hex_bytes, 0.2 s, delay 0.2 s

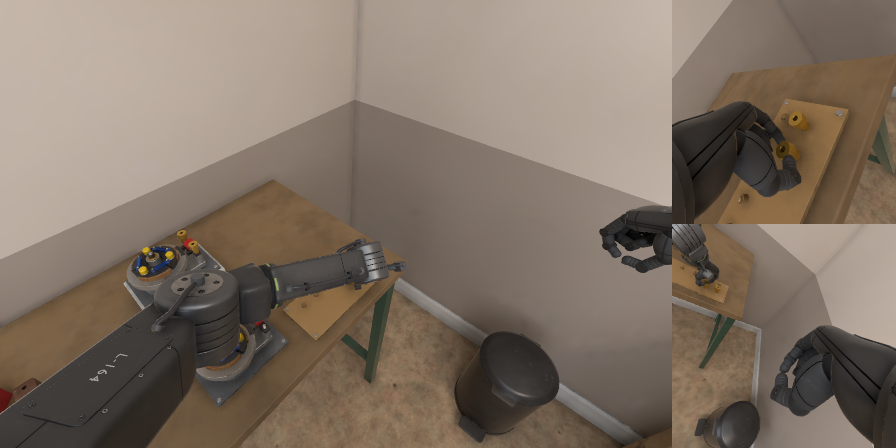R 414 351 297, 0 100 0, -34 0 94, 0, tips 15 32 90, 16 47 92, 5 37 62, -8 34 55, -18 33 50. L 39 617 462, 0 100 -1, 30 -1 -95, 7, tips 15 -24 91, 15 -51 91, 6 -37 54, -8 -34 49, -18 -34 44. Base. Camera 642, 0 68 73, 100 0 0

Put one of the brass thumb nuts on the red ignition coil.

800800800800800800FFF8008008008008008008008008008008008008008008006C08797688037FD8ADFFF800800800800800800800800800800800800800800800800800800
